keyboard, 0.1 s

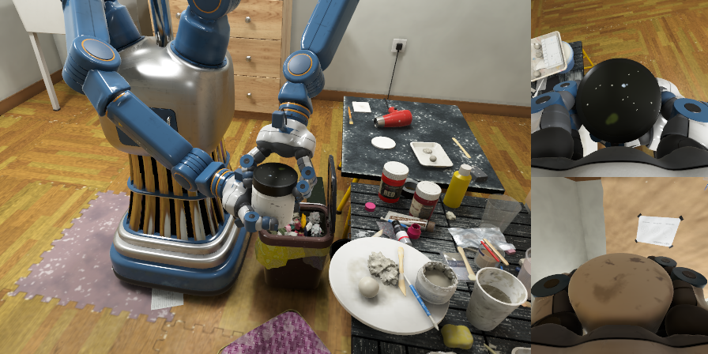R 33 438 499, 82 0 -57, 57 -1 82, 55, tips 0 -39 115, 16 36 117, -15 40 117. L 22 389 516, -25 65 -72, -94 0 33, 71, tips 0 48 116, 15 -47 118, -15 -46 117. Camera 777, 1 59 81, 100 -1 0

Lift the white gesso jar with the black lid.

R> x15 L> z2 thumb 0 1 0 index 0 -2 0 middle 1 -1 0
